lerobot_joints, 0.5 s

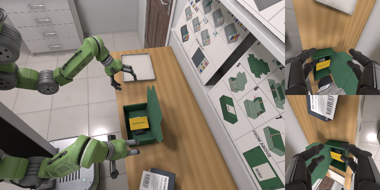R joints 7 -21 51 109 68 -138 -122, 494 -187 173, 53 20 -83, -85 12 -51, 44, tips 18 -30 147, 18 30 147, -18 30 147, -18 -31 147. L joints 6 -28 73 86 57 -122 -134, 529 180 174, 52 -19 -83, 85 12 51, 85, tips 19 51 147, 18 -50 147, -18 -51 147, -18 50 147. Torso joints 632. Base. Camera 476 -408 862, 14 57 -81, 98 -19 4
{"right_j1.pos": 7.0, "right_j2.pos": -20.6, "right_j3.pos": 51.0, "right_j4.pos": 108.9, "right_j5.pos": 67.7, "right_j6.pos": -137.5, "right_j7.pos": -122.2, "right_grip.pos": 34, "right_thumb_x.pos": 18.4, "right_thumb_y.pos": -29.7, "right_thumb_z.pos": 146.5, "right_index_x.pos": 18.4, "right_index_y.pos": 29.8, "right_index_z.pos": 146.7, "right_middle_x.pos": -18.4, "right_middle_y.pos": 30.0, "right_middle_z.pos": 146.7, "right_ring_x.pos": -18.4, "right_ring_y.pos": -30.8, "right_ring_z.pos": 147.2, "left_j1.pos": 6.2, "left_j2.pos": -28.5, "left_j3.pos": 72.6, "left_j4.pos": 85.8, "left_j5.pos": 57.1, "left_j6.pos": -122.5, "left_j7.pos": -133.9, "left_grip.pos": 67, "left_thumb_x.pos": 18.8, "left_thumb_y.pos": 50.6, "left_thumb_z.pos": 146.6, "left_index_x.pos": 18.4, "left_index_y.pos": -50.4, "left_index_z.pos": 146.6, "left_middle_x.pos": -18.4, "left_middle_y.pos": -50.6, "left_middle_z.pos": 146.6, "left_ring_x.pos": -18.4, "left_ring_y.pos": 50.5, "left_ring_z.pos": 146.7, "t1.pos": 632.2, "forward.pos": 0.0, "left.pos": 0.0, "turn_left.pos": 0.0}

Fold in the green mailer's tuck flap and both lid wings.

{"right_j1.pos": 6.7, "right_j2.pos": -20.5, "right_j3.pos": 51.0, "right_j4.pos": 108.9, "right_j5.pos": 67.4, "right_j6.pos": -137.5, "right_j7.pos": -122.1, "right_grip.pos": 34, "right_thumb_x.pos": 18.4, "right_thumb_y.pos": -29.8, "right_thumb_z.pos": 146.5, "right_index_x.pos": 18.4, "right_index_y.pos": 29.7, "right_index_z.pos": 146.6, "right_middle_x.pos": -18.4, "right_middle_y.pos": 30.2, "right_middle_z.pos": 146.7, "right_ring_x.pos": -18.4, "right_ring_y.pos": -30.4, "right_ring_z.pos": 147.1, "left_j1.pos": 6.5, "left_j2.pos": -28.4, "left_j3.pos": 72.5, "left_j4.pos": 85.7, "left_j5.pos": 57.3, "left_j6.pos": -122.4, "left_j7.pos": -134.1, "left_grip.pos": 68, "left_thumb_x.pos": 18.8, "left_thumb_y.pos": 50.5, "left_thumb_z.pos": 146.6, "left_index_x.pos": 18.4, "left_index_y.pos": -51.3, "left_index_z.pos": 146.6, "left_middle_x.pos": -18.4, "left_middle_y.pos": -50.9, "left_middle_z.pos": 146.6, "left_ring_x.pos": -18.4, "left_ring_y.pos": 50.8, "left_ring_z.pos": 146.7, "t1.pos": 632.2, "forward.pos": -13.4, "left.pos": -33.8, "turn_left.pos": 0.0}
